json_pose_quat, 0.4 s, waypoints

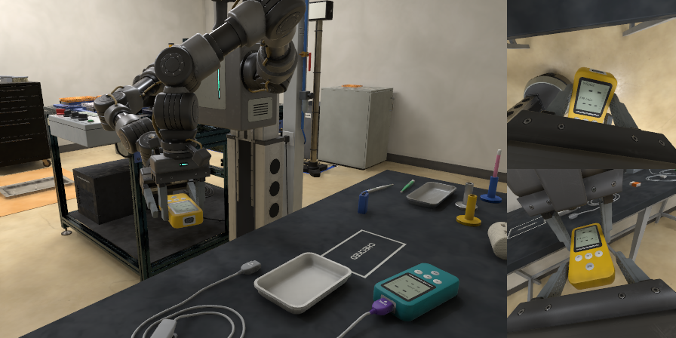R 517 357 32, 31 84 -44, 94 -34 0, 85. L 536 407 44, 0 0 -100, 94 -34 0, 64. Camera 980 1031 352, -70 -66 -28, -69 73 0
{"right": {"position": [0.517, 0.357, 0.032], "rotation": [0.304, -0.695, -0.486, -0.434], "gripper": 0.085}, "left": {"position": [0.536, 0.407, 0.044], "rotation": [0.001, -0.818, -0.576, 0.000], "gripper": 0.064}}

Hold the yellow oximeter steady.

{"right": {"position": [0.518, 0.357, 0.033], "gripper": 0.055}, "left": {"position": [0.535, 0.407, 0.045], "gripper": 0.055}}
